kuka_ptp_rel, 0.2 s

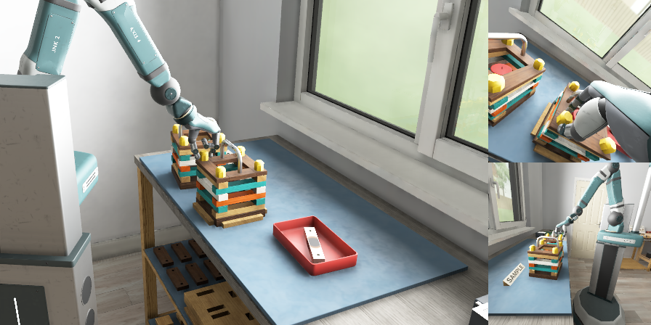R joints 57 11 139 -9 13, 312 -350 177, 13 4 -99, 39 -92 1, 12, tips 13 27 124, 15 64 125, 7 43 71. Torso joints 663. Base. Camera -1035 -507 714, 92 3 -38, 4 -100 3

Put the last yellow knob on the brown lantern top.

PTP_REL {A1 0.77, A2 0.04, A3 2.19, A4 -4.19, A5 10.39}
GRIP(14.8)
SET_thumb({thumb_x -0.3, thumb_y -10.0, thumb_z 1.8})
SET_index({index_x -0.6, index_y 10.1, index_z 1.8})
SET_middle({middle_x 0.0, middle_y 0.0, middle_z 1.0})
